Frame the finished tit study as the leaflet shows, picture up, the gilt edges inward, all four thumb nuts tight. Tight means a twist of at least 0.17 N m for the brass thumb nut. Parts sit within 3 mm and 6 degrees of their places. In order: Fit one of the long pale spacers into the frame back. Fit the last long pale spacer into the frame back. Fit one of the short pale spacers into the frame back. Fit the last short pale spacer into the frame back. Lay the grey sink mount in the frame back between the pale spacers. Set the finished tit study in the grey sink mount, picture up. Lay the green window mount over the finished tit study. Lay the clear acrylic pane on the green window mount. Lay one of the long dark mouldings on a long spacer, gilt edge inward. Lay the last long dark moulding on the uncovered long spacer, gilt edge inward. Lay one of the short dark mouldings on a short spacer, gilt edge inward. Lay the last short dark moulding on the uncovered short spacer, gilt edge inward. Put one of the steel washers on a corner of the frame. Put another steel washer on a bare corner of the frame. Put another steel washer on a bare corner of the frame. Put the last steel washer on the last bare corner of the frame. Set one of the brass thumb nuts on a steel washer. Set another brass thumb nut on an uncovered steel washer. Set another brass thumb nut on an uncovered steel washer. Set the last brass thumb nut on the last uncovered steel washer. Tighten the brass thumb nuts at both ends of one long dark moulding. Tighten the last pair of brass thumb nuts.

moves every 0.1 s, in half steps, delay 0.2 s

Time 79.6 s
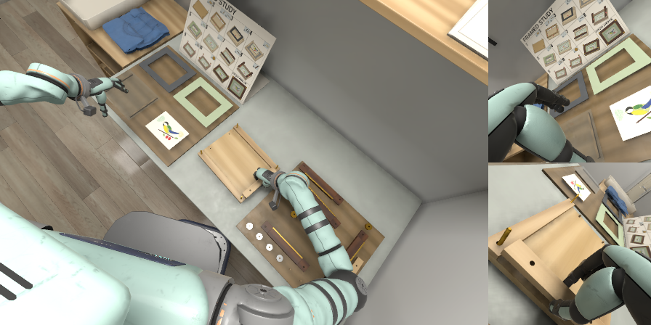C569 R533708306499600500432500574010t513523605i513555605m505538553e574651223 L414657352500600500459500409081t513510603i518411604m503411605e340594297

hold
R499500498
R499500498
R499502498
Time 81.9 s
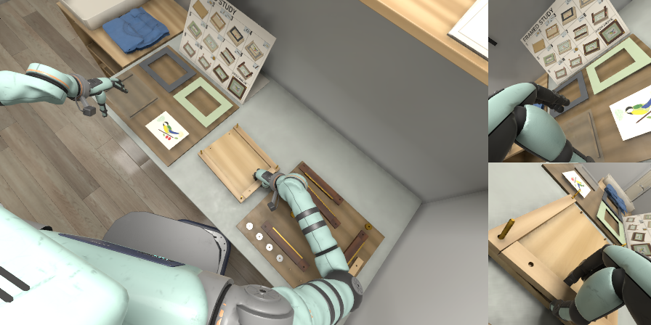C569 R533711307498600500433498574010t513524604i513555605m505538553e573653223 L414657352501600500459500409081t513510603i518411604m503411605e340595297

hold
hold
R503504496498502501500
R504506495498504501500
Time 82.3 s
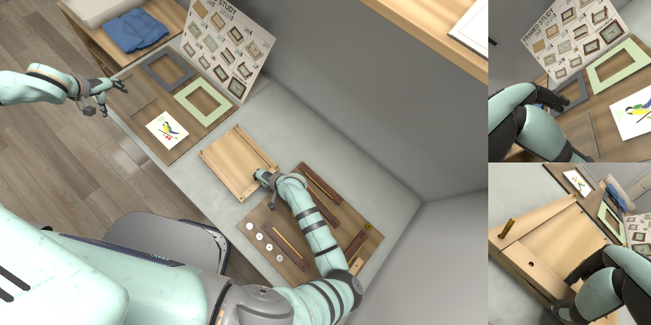C569 R533711307499600500433499574010t513524604i513555605m505538553e573653223 L414657352501600500459500409081t513510603i518411604m503411605e340595297

R504506495500504500500
R504506495500504500500
R503506496500500500500
R501504497500496500500
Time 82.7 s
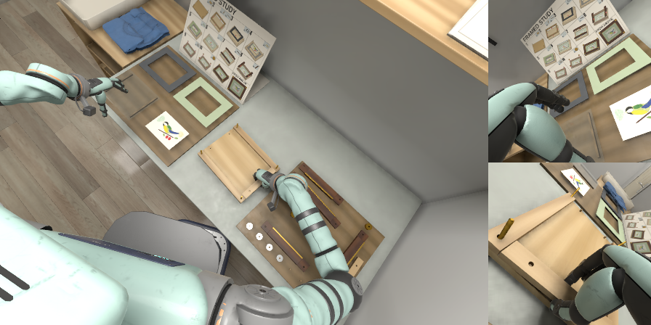C569 R533711306498600500435499576010t513524604i513555605m505538553e573653222 L414657352501600500459500409081t513510603i518411604m503411605e340595297

R501504497t502510498
R503504496499502498500
Re493508495
hold
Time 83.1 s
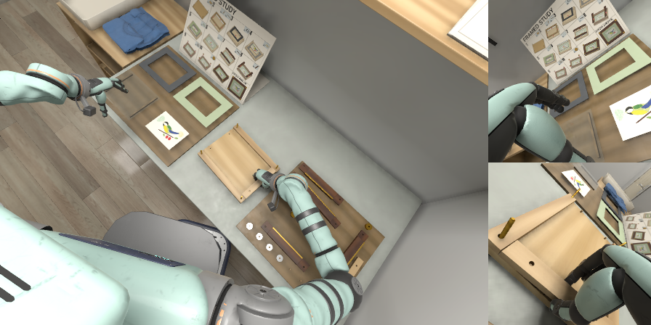C569 R533712306498600500435499576010t513524604i513555605m505538553e573653223 L414657352500600500459500409081t513510603i518411604m503411605e340595297

hold
hold
R503502496
R503498496
R501494497
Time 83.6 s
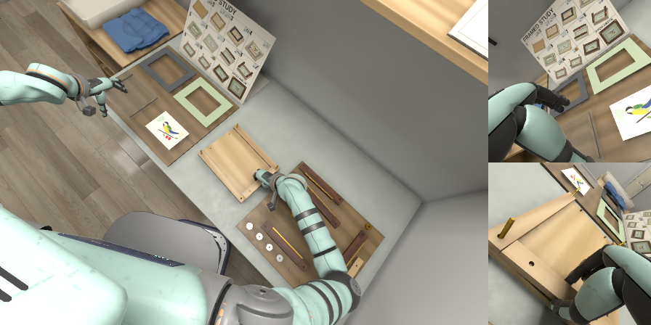C569 R533712306499600500435499576010t513524604i513555605m505538553e572654222 L414657352501600500459500409081t513510603i518411604m503411605e340594297

R501492497
R501492497
hold
hold
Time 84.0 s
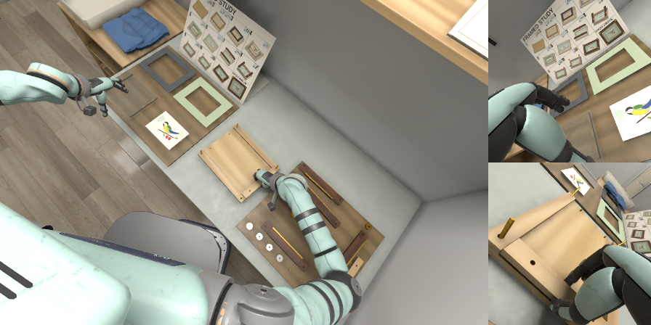C569 R533711306499600500435499576010t514524604i513556605m505538553e573653222 L414657352500600500459500409081t513510603i518411604m503411605e340594297

hold
R499494498505500497500
R497492499509500495500
R497494499507500496500
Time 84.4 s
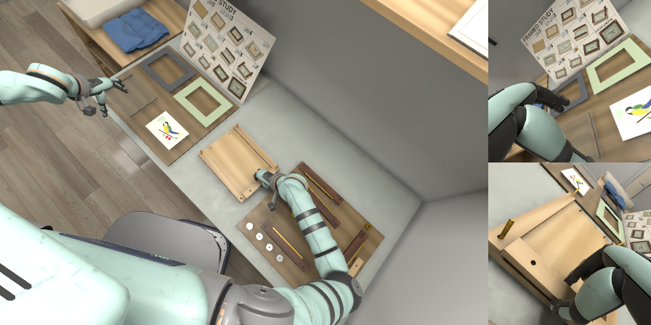C569 R533711306499600500435499576010t513524604i513555605m505538553e573653222 L414657352500600500459500409081t513510603i518411604m503411605e340594297

hold
R499500498
R499502498
R499504498
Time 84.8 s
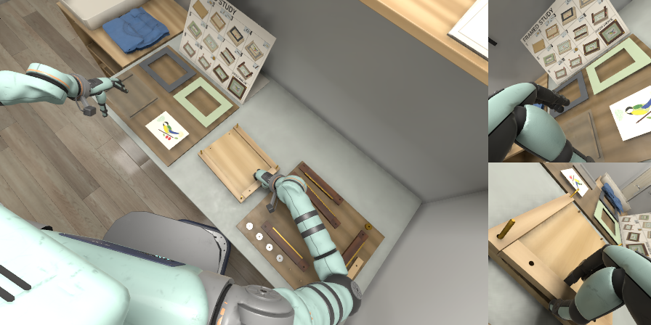C569 R533710306501600504435498576010t514523604i513555605m505538553e572654221 L414657352500600500459500409081t513510603i518411604m503411605e340594297

R501504497
R501502497500502500500
R501500497498504501500
R500498500498500501500
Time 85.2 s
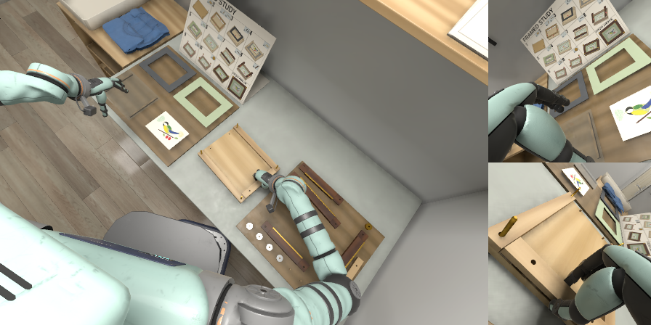C569 R533712306501600504435498576010t514524604i513555605m505538553e572654220 L414657352500600500459500409081t513510603i518411604m503411605e340594297

R498498501500496500500
hold
R501498497
R501498497500502500500
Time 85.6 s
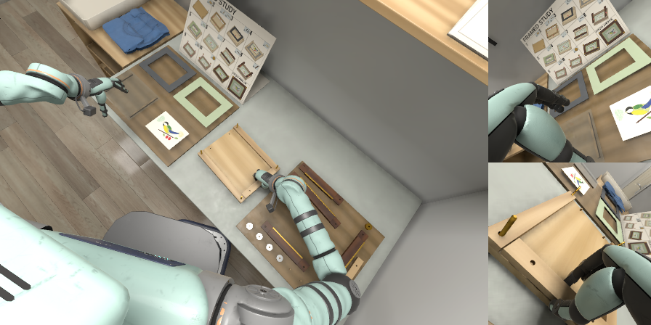C569 R533712307501600503434498576010t514523604i513555605m505538553e572654221 L414657352500600500459500409081t513510603i518411604m503411605e340594297

hold
hold
R499500498497500504500
R500502500496498505500t501509498i501490497
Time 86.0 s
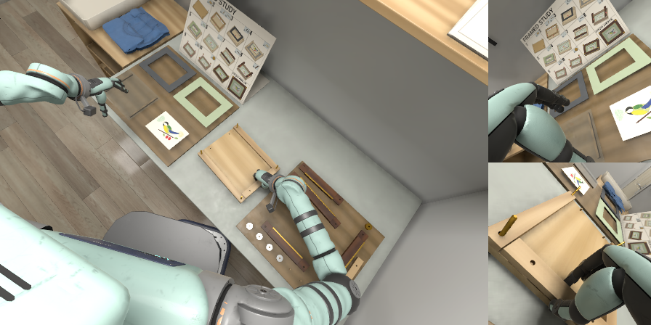C569 R533712306501600503435498576010t514523604i513555605m505538553e572654221 L414657352500600500459500409081t513510603i518411604m503411605e340594297

R502504499t500503499i500497499
R501504497t500500499i500501500
Rt500499500i500502501
Rt500499500i500503501
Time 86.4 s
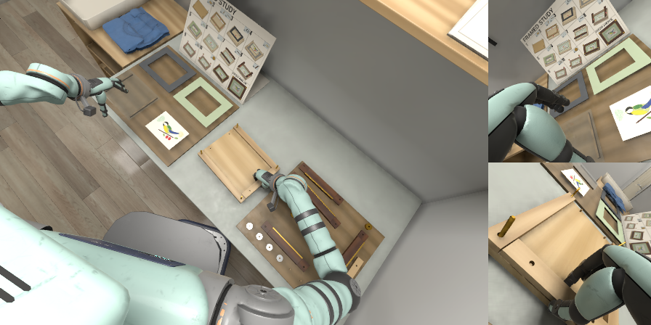C569 R533712307498600501434498575012t514522605i513555605m505538553e572654222 L414657352500600500459500409081t513510603i518411604m503411605e340594297

Rt500499500i500504500
Rt500496500i500508500m500500501
Ri500509500m500499505
Ri499509501m500500505
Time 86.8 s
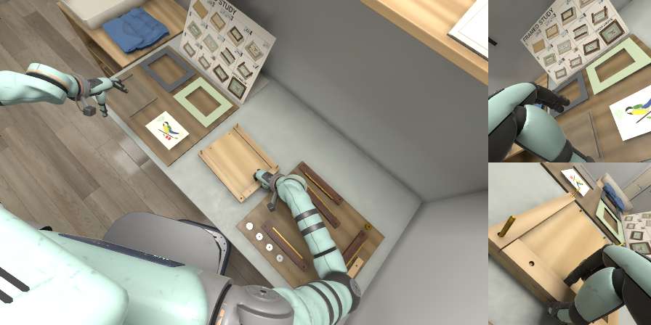C569 R533712307498600502434498576015t513519604i513556604m505538553e572654222 L414657352500600500459500409081t513510603i518411604m503411605e340594297

Rt499499500i499509501m500500505
Ri499509501m500500505
hold
Ri499508501
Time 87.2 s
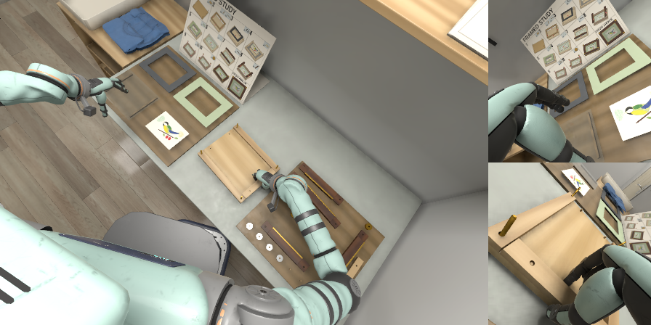C569 R533712306498600502434498576019t513517605i513560604m505537559e572654222 L414657352500600500459500409081t513510603i518411604m503411605e340594297

Rm500500501
Rm500500501
Ri499506501
Re518476515
Re536450528
Re538442536
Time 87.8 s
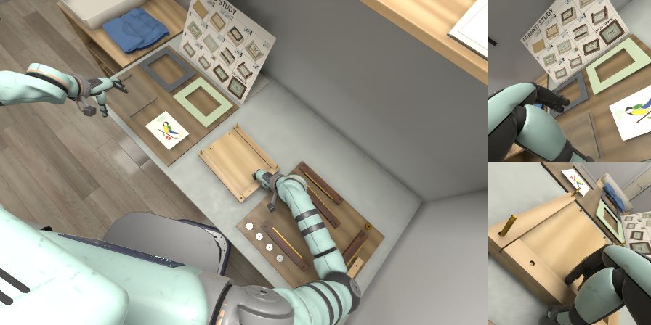C569 R533712306498600502434498576020t513517605i513563605m505537562e574652223 L414657352500600500459500409081t513510603i518411604m503411605e340594297

Re532442537
Ri499504501e526444540
Re520446541
Re514456538
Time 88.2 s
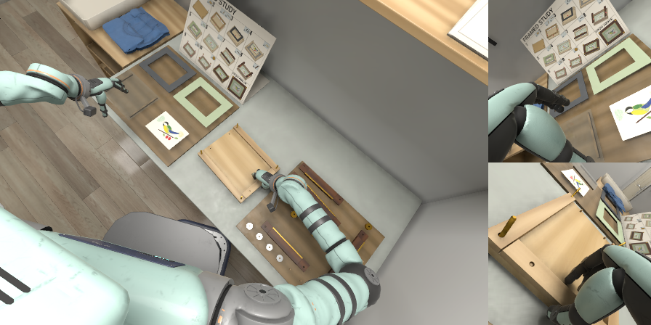C569 R533712307498600502434497576021t513517605i512563605m505537562e581639231 L414657352500600500459500409081t513510603i518411604m503411605e340594297

Ri500503501
hold
Ri500502500
hold
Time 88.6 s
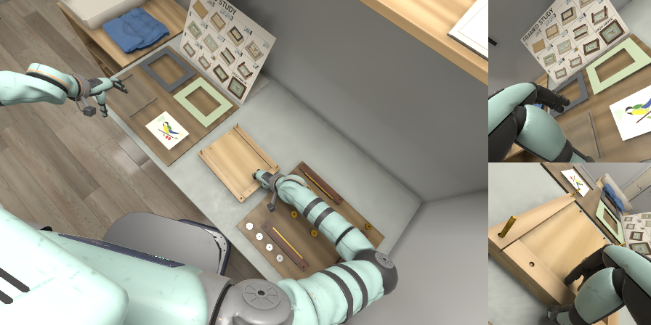C569 R533712307498600502434497575021t513517605i512563606m505537562e583633235 L414657352500600500459500409081t513510603i518411604m503411605e340595297

hold
R501484497i500501500
R501462497
R501440497i500498499
R503430494500504500500t500502500i500496499
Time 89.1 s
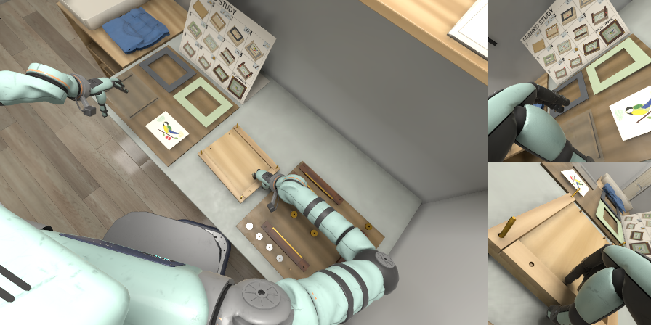C569 R533708307499600501435498576021t513517605i513564606m505537562e584631235 L414657352500600500459500409081t513510603i518411604m503411605e340595297

R526434481500516500500t500504499i500494499
R553448467500530500500t500502500i500498500
R572462456500542500500t500503500i500498500
R583472448498548501500t501507499i501494499m500500498
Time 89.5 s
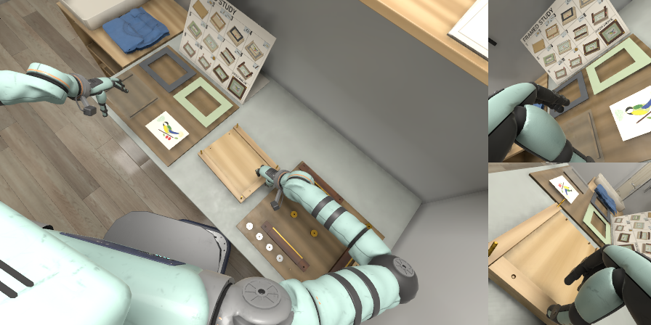C569 R539695303499600502444498583016t513519604i513560605m505537562e589620227 L414657352501600500459500409081t513510603i518411604m503411605e340594297

R585476447498550501500t500499500i500500501m499500500
R585478447500550500500i500502500m500500501
R586478449500550500500m500500501
R586476449500550500500i500501500
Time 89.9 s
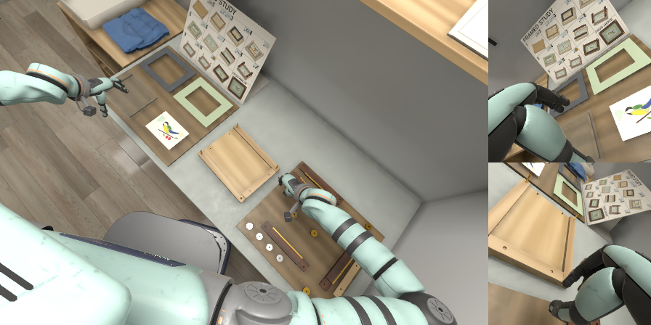C569 R555690293499600501474498597013t513522604i513558605m505537562e590608211 L414657352500600500459500409081t513510603i518411604m503411605e340594297

R585476447499550498500
R585478447499550498500
R585478447499552498500
R585476447500552500500
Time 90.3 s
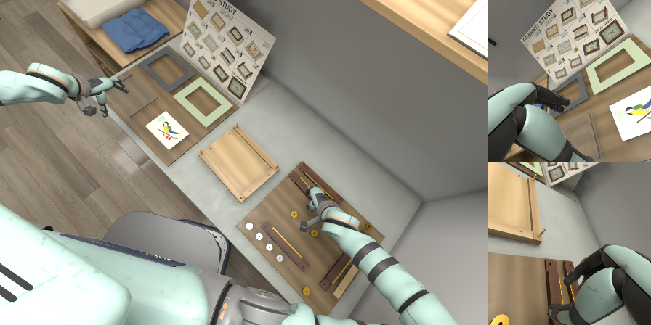C569 R577685281500600501516499599017t513519604i513560605m505537562e588593203 L414657352500600500459500409081t513510603i518411604m503411605e340595297

R584476450502550499500
R584476450499550498500
R587474446499552498500
R588474443499552498500
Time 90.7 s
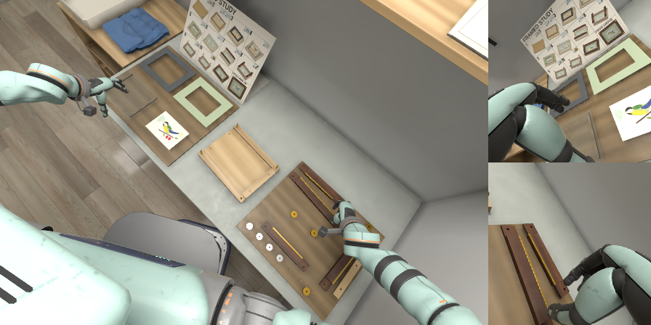C569 R595680270500600502551499586017t513519604i513560605m505537562e584576208 L414657352500600500459500409081t513510603i518411604m503411605e340595297

R588474443499550498500
R581476449499548498500
R551484468499530498500
R517494486499512498500
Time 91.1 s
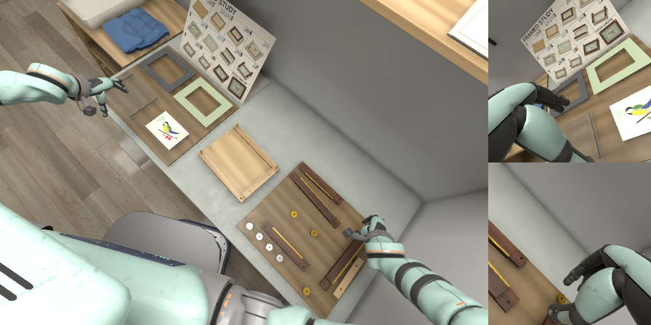C569 R612676260501600501576499565017t513519604i513560605m505537562e580569210 L414657352500600500459500409081t513510603i518411604m503411605e340594297

hold
hold
hold
hold
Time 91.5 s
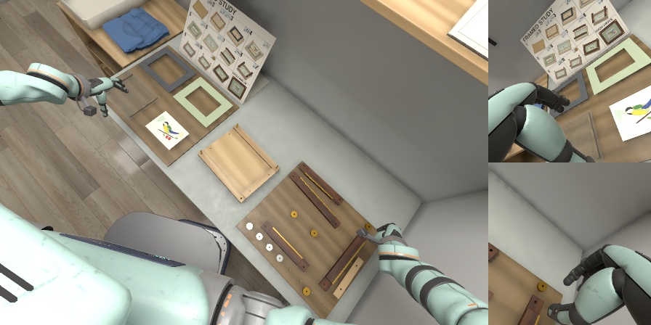C569 R616675258501600501582499557017t513519604i513560605m505537562e580568210 L414657352500600500459500409081t513510603i518411604m503411605e340595297

hold
R498498496
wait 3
B501502499
B504510495
B509520489
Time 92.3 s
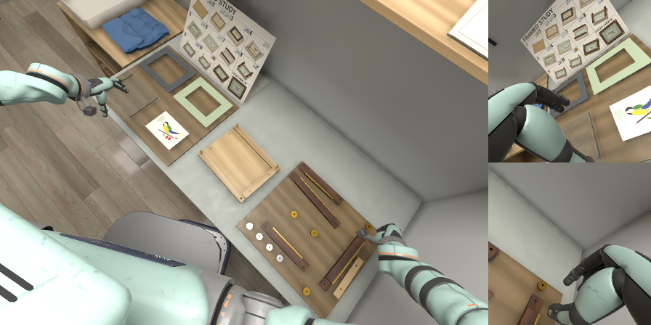C569 R616675257501600501582499557017t513519604i513560605m505537562e580568210 L414657352500600500459500409081t513510603i518411604m503411605e340595297

B513531484
B517540479
B521548475
B524554472
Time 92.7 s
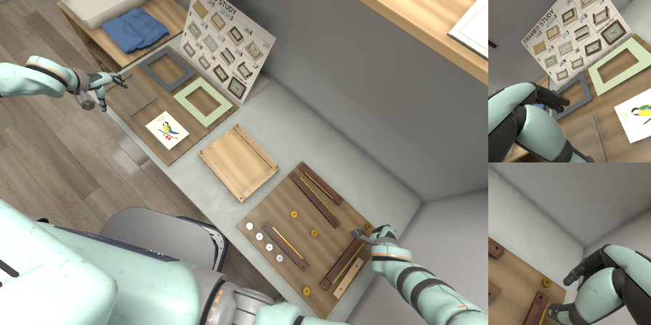C569 R609676257501600501584499554017t513519604i513560605m505537562e568568213 L411657360500600500456500410081t513510603i518411604m503411605e333594310

B526557470
B527558469
R502500499 B526559469
B525557470
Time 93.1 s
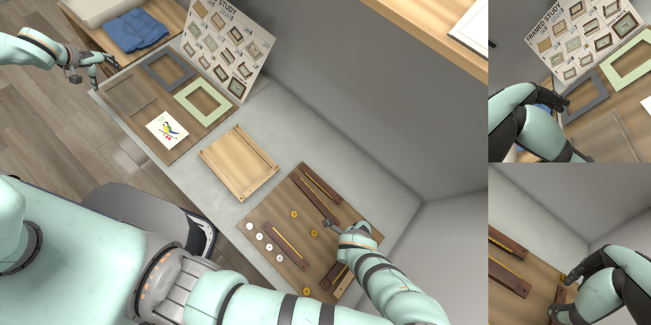C569 R588675262501600501589498545017t513519604i513560605m505537562e546568220 L401657383501600500447500415081t513510603i518411604m503411605e320595339

B524552472
B521546476
B517539480
B512530484
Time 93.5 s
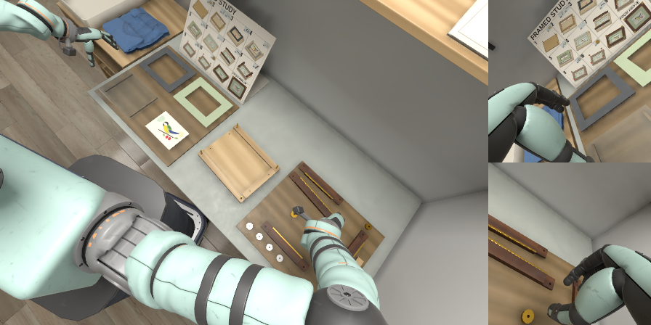C569 R570674267502600500593498537017t513519604i513560605m505537562e526568228 L394658404501600500440500420081t513510603i518411604m503411605e311595366

B508519490
hold
hold
hold
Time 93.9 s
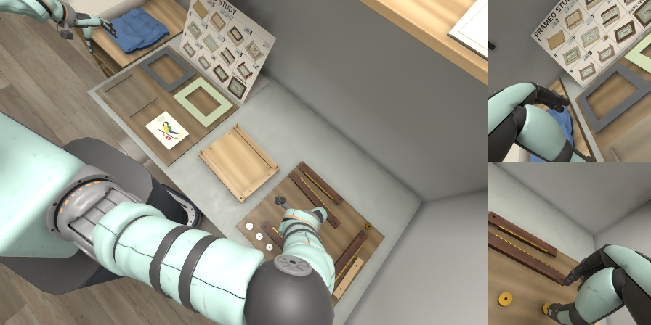C569 R564674270502600500594498534017t513519604i513560605m505537562e518568232 L392658412501600500437500422081t513510603i518411604m503411605e308594376

hold
hold
hold
hold
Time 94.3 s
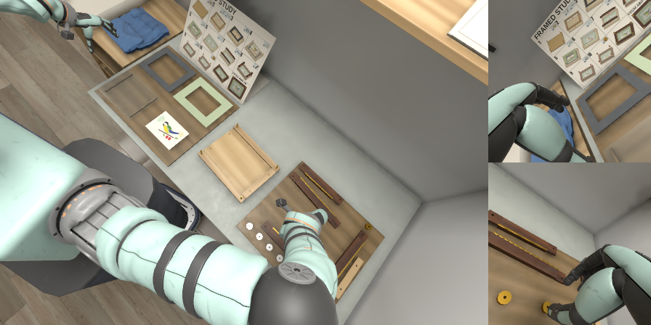C569 R565675268501600501594499534017t513519604i513560605m505537562e518568232 L394657411500600500437500422081t513510603i518411604m503411605e308595376

hold
hold
hold
hold
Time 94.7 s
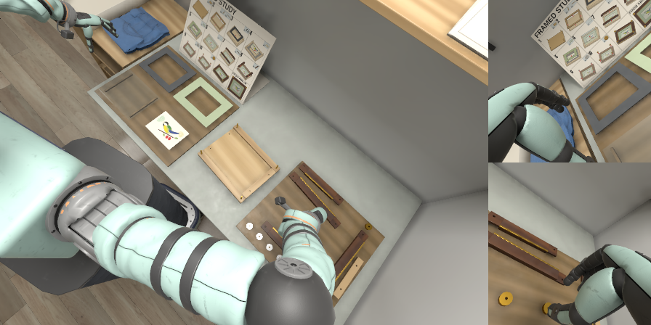C569 R565675269501600500594498534017t513519604i513560605m505537562e518568232 L393657411500600500437500422081t513510603i518411604m503411605e308594376

R499506499e500514492 L497508500e499516501
R497520500e500532486 L497524500e497538503
R497536500e502546487 L499538499e498554504
R500548500e503554492 L500548500500500500500e498560504
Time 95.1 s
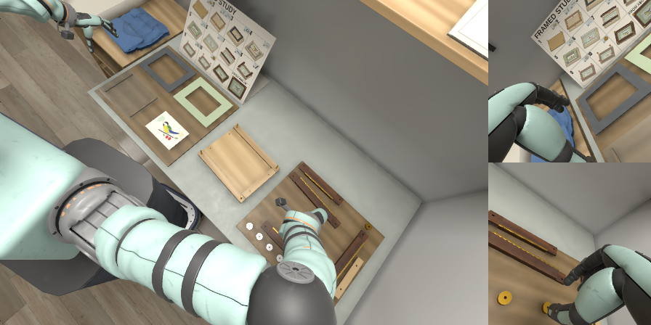C569 R565678269501600500594499535017t513519604i513560605m505537562e518572230 L393660411500600500437500422081t513510603i518411604m503411605e308598376

R500548500e504552499 L499548501e498560504
R499542499e501542504 L499542499e497552503
R497536497500500500500e501538504 L497538497e497548503
R497532497e500536503 L497534497e497544503
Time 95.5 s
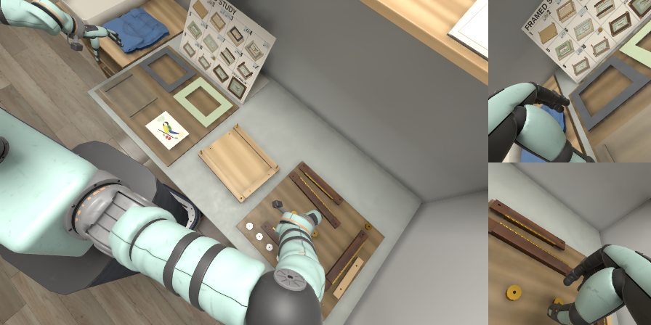C569 R565689269501600500594499534017t513519604i513560605m505537562e519583229 L393671411500600500437500422081t513510603i518411604m503411605e307611377

R499530499e498534504 L497530497e497542503
R499524499e494528505 L497522497e497538503
Re493514501 L499506499e497524500
Le497508500
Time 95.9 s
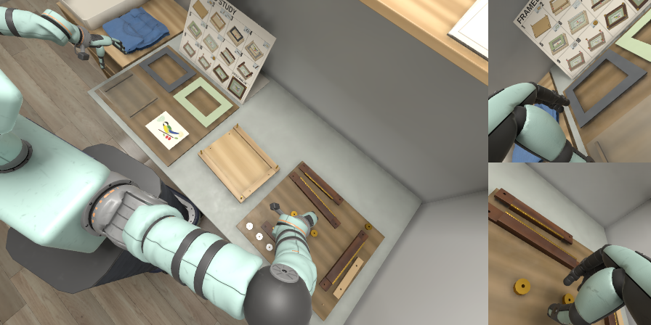C569 R565696269501600500594499535017t513519604i513560605m505537562e518590230 L393678411500600500437500422081t513510603i518411604m503411605e306620378

R497494497
hold
hold
R531500469500522500500
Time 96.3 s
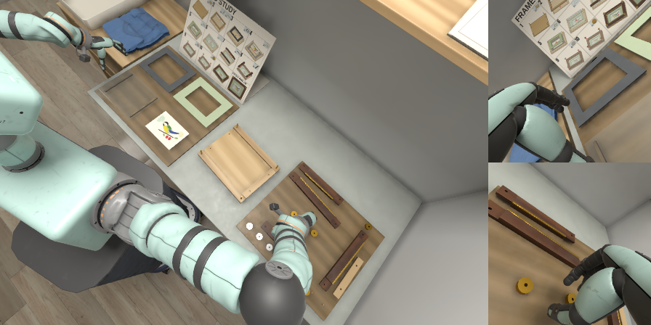C569 R565696269501600500594499535017t513519604i513560605m505537562e517590230 L393678411500600500437500422081t513510603i518411604m503411605e306621378

R562500437500544500500
R573498426500552500500
R575498425500554500500
R573498423500554500500
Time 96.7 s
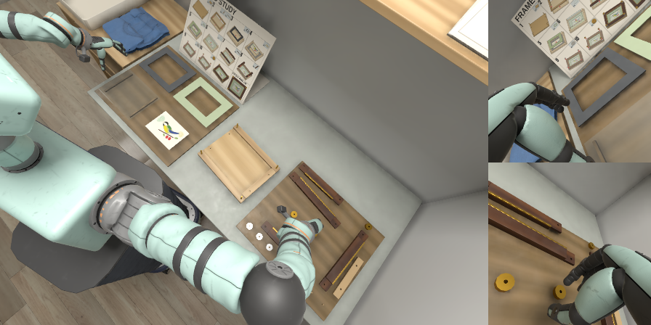C569 R573696260501600500599499514017t513519604i513560605m505537562e519591231 L393678411500600500437500422081t513510603i518411604m503411605e306621378

R573496423499554499500
R575496425499554499500
R575496425499552499500
R575498425499552499500
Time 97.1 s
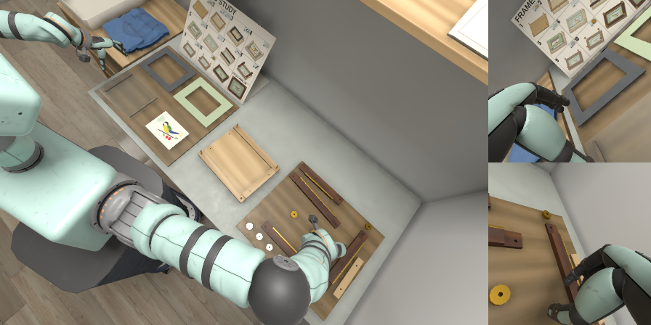C569 R590696244501600501597500474017t513519604i513560605m505537562e523597232 L393678411500600500437500422081t513510603i518411604m503411605e306621378

R572500427499552501500
R559514440500544500500
R543528455499532499500
R521520475499516499500
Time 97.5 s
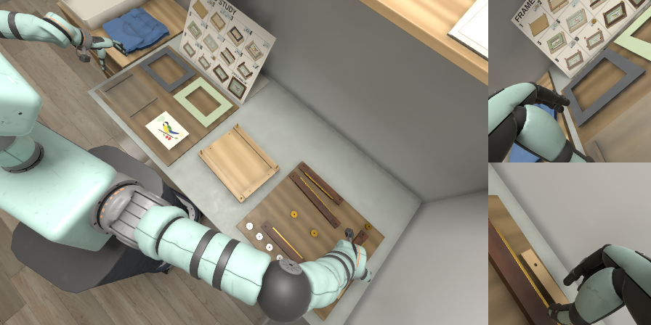C569 R606697228499600501580501440017t513519604i513560605m505537562e527613231 L393678411500600500437500422081t513510603i518411604m503411605e306621378

R503506492499506499500
hold
R497496500
R499500499t500501500i500498500
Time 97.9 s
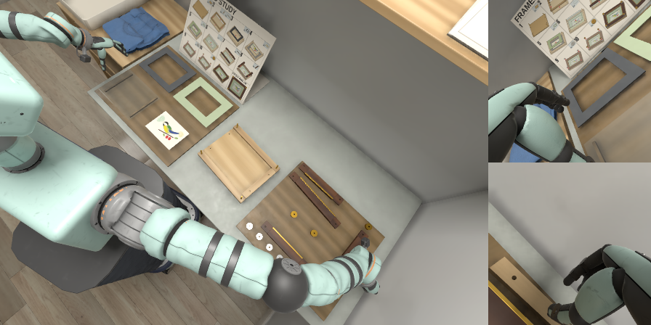C569 R610701224499600500573501431017t513519604i513560605m505537562e529619231 L393678411500600500437500422081t513510603i518411604m503411605e306621378

R500518500i500499500
R500536500
R500540500
R500534500
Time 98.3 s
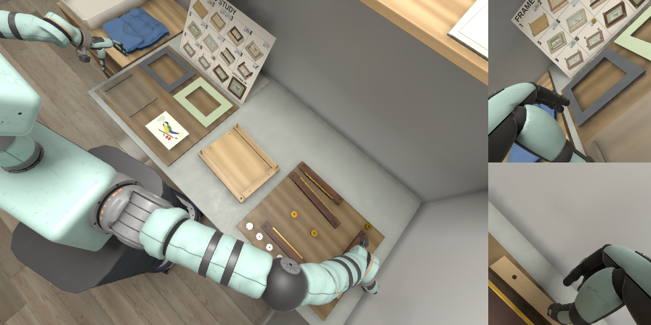C569 R610704224500600500573500431016t513519604i513559606m505537562e529624231 L393678411500600500437500422081t513510603i518411604m503411605e306621378

R499520499
R499508499
R497504500
R497504500t500497500i500503500
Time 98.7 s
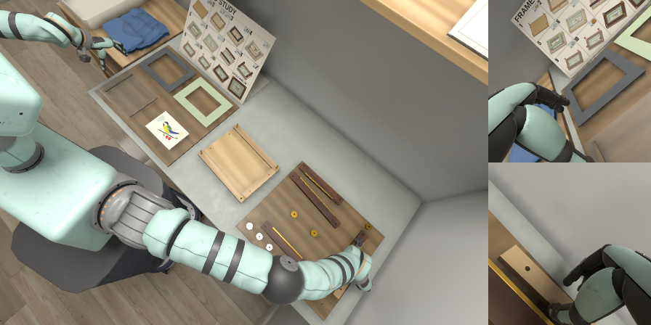C569 R611711224500600500573500431016t513520604i513559606m505537562e530629232 L393678411500600500437500422081t513510603i518411604m503411605e306621378

Rt500496500
R499498499
hold
hold
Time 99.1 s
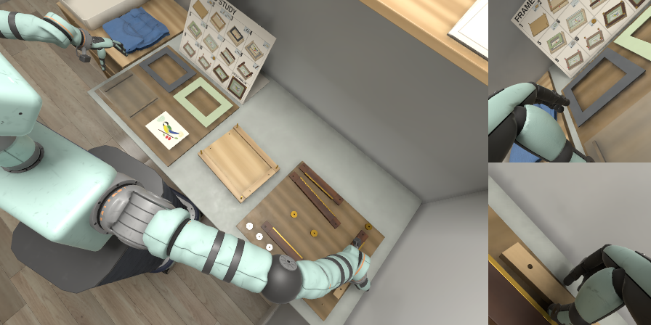C569 R611712224500600500573500431020t513517604i513562606m505537562e530630232 L393678411500600500437500422081t513510603i518411604m503411605e306621378

R494498503
R493498504t500500501i499499500
R494500500t500505500i500495499
R497502497t501509498i501491498m500500497
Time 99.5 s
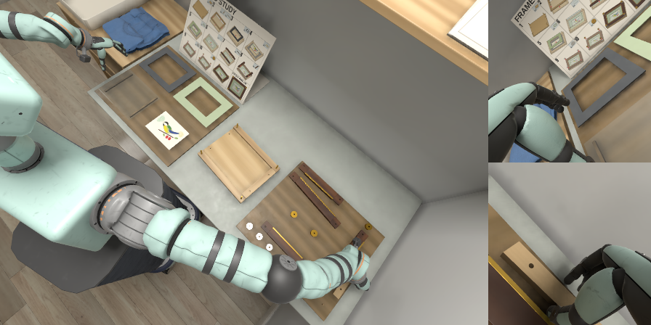C569 R610712225500600500573500431020t512516605i513562606m505537562e530630232 L393678411500600500437500422081t513510603i518411604m503411605e306621378

R499502499t501513497i501488497
R499500499t501511498i501490498m500500497
Ri501491498m500500497
R497498500
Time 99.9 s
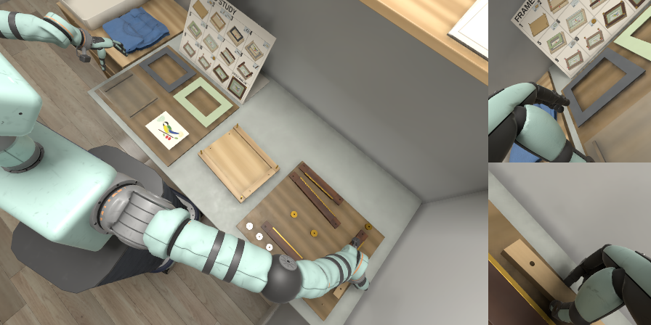C569 R610713224500600500573500431010t513523603i513555604m505537559e530631232 L393678411500600500437500422081t513510603i518411604m503411605e306621378

Rt500510498i501490498m500500497
hold
Rm500500497
R499488499
R499476499
